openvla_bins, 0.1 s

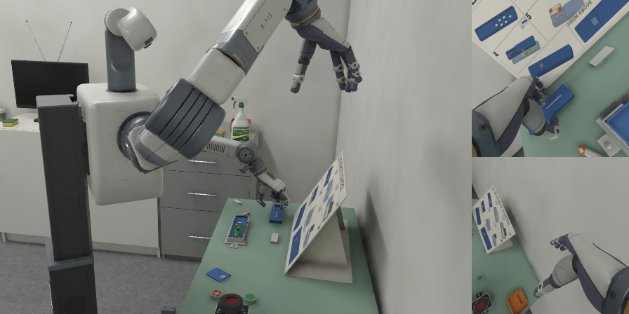R 171 -143 927, -3 95 31, 91 -10 39, 96, tips 15 -12 123, 21 106 124, 4 106 125, -13 107 122, -28 104 102. L 134 188 1686, -2 95 30, -93 -12 33, 34, tips 15 -13 110, 15 -81 111, 7 -43 74, -10 -40 66, -22 -39 59. Base. Camera 733, 3 -95 -31

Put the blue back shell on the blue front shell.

128 128 128 128 128 128 255 128 128 128 128 128 128 128 128 128 128 128 128 128 128 128 132 127 133 128 118 126 90 128 128 128 128 128 128 128 128 128 128 128 128 128 128 128 128 128 128
